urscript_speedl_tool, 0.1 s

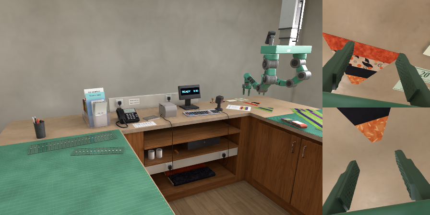R 1370 576 2858, -6 100 -3, -43 0 90, 62. L 1121 561 2761, 5 100 5, -47 -2 88, 72. Base. Camera 688, 0 26 97, 100 0 0

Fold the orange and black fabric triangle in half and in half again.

speedl(in_tool([0.000, 0.000, 0.000, 0.00, 0.00, 0.00]), a=5) # right
rq_move(104) # right
speedl(in_tool([-0.099, -0.051, 0.039, 0.03, 0.03, 0.10]), a=5) # left
rq_move(79) # left
set_base([0.000, 0.000, 0.00])
